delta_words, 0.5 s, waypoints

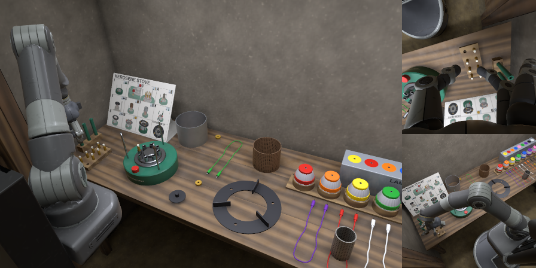R -629 785 1137, 0 100 0, -67 0 74, 36, tips 0 -31 176, 30 118 163, 0 28 178, -30 123 158. Base. Camera 1764, -5 58 81, 100 8 0

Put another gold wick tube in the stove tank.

R left 27 down 95 away 3 ccw 9 close 1t500500500i500507494m500500500r500501499
